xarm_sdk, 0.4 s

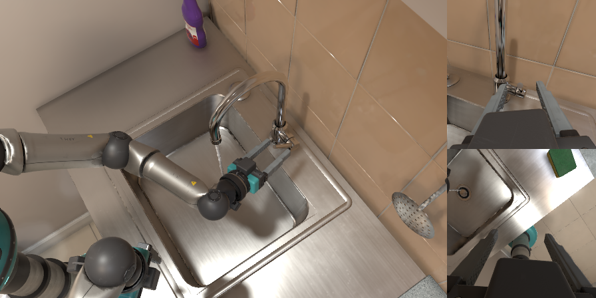R 400 29 259, 0 0 -100, 0 -100 0, 80. L 583 411 122, 48 83 -30, 88 -43 21, 50. Camera 619 -33 1073, -16 40 -90, 97 21 -7
right.set_servo_cartesian([399.9, 28.8, 259.2, -180.0, 0.0, 0.0])
right.set_gripper_position(850)
left.set_servo_cartesian([582.6, 411.4, 122.4, 145.7, -68.6, 96.4])
left.set_gripper_position(528)

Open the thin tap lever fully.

right.set_servo_cartesian([399.6, 28.9, 259.4, -180.0, 0.0, 0.0])
left.set_servo_cartesian([572.5, 358.5, 159.2, 162.1, -72.3, 67.5])
left.set_gripper_position(592)
